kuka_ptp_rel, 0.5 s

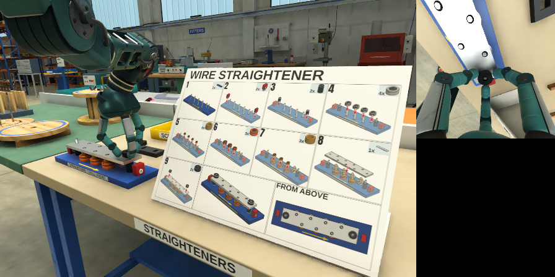R joints -5 32 57 36 -96 79, 535 93 73, 2 -6 -100, 30 -95 6, 33, tips 0 -24 151, 21 12 152, -22 12 152. Torso joints 844. Base. Camera -54 -305 295, 91 29 -28, 29 -96 -5

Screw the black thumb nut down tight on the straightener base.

PTP_REL {A1 -4.64, A2 14.23, A3 -28.39, A4 -24.53, A5 -10.05, A6 -57.36}
GRIP(37.2)
SET_thumb({thumb_x 0.0, thumb_y -2.1, thumb_z 1.6})
SET_index({index_x 1.2, index_y 0.7, index_z 1.1})
SET_middle({middle_x -2.1, middle_y 1.2, middle_z 0.8})
